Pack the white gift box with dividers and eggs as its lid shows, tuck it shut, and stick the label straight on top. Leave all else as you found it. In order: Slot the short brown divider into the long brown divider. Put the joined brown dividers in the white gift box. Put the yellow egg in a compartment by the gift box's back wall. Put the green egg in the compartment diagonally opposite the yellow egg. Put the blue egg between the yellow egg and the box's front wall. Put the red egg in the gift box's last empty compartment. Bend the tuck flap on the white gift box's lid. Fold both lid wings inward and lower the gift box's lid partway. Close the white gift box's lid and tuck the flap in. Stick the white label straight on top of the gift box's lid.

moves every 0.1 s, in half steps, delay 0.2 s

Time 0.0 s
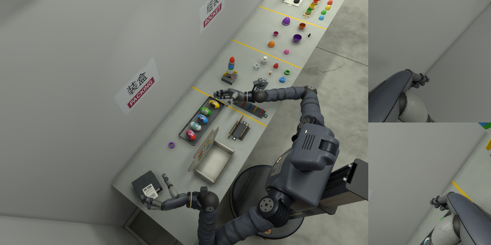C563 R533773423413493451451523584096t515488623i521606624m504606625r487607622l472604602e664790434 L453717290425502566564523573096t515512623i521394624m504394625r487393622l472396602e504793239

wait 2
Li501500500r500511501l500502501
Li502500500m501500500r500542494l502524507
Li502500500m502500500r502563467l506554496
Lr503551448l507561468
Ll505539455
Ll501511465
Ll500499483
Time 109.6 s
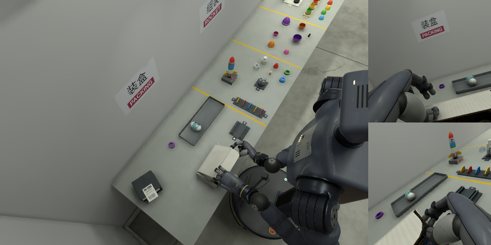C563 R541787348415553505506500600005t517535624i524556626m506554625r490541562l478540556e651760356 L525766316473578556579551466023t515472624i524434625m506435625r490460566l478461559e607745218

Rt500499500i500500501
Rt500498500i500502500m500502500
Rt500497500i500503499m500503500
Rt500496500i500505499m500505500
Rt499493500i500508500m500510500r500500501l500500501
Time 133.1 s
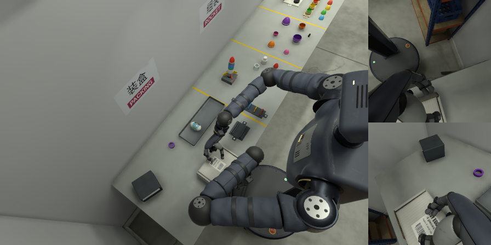C563 R523775337530570435407536496045t515518624i523576626m506581625r491540566l478539559e592726423 L530766303423564500443431544043t515482624i524424625m506424626r490460566l479461559e499700266

R568450521m500498500
R557468519
R533484512
R511496504
hold
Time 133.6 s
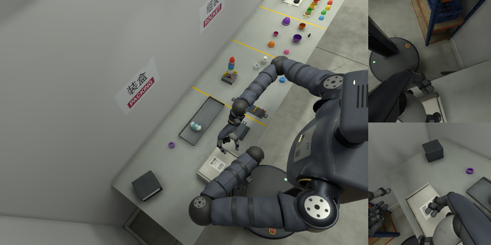C563 R538763342530570435407535496045t515517624i523576626m506577625r491540566l478539559e603720433 L530766304423564500443431544045t515483624i524423625m506423626r490460566l479461559e499700266

hold
hold
hold
hold
hold
hold
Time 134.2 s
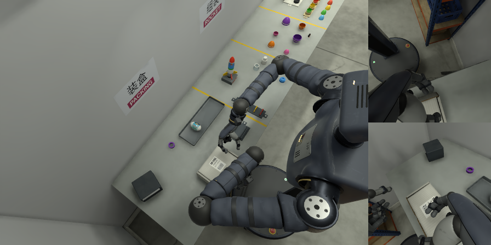C563 R538763342530570435407536495045t515517624i523576626m506577625r491540566l478539559e603720433 L530766303423564500443431544045t515483624i524423625m506423626r490460566l479461559e499700266

hold
hold
hold
hold
hold
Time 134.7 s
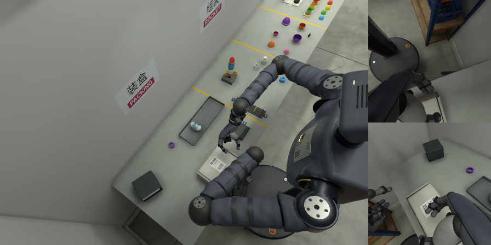C563 R538763342530570435407536495045t515517624i523576626m506577625r491540566l478539559e603720433 L530766303423564500443431544045t515483624i524423625m506423626r490460566l479461559e499700266

hold
hold
hold
hold
hold
